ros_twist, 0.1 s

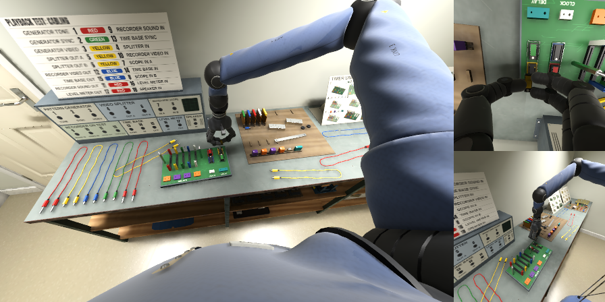R 669 -46 100, 0 -1 -100, -5 100 -1, 6, tips 0 -17 159, 15 12 160, -15 12 161. Base. Head -7 52. Camera 132 -13 710, 61 -7 -79, -12 -99 0

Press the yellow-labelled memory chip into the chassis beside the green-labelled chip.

twist: {linear: {x: -0.010, y: 0.017, z: -0.089}, angular: {x: -0.04, y: 0.00, z: 0.10}}
gripper: {position: 0.000}
thumb: {thumb_x: 0.000, thumb_y: 0.000, thumb_z: 0.000}
index: {index_x: 0.000, index_y: 0.000, index_z: 0.000}
middle: {middle_x: 0.000, middle_y: 0.000, middle_z: 0.000}
cmd_vel: {linear: {x: 0.000, y: 0.000}, angular: {z: 0.00}}
head: {pan: 0.00, tilt: 0.00}
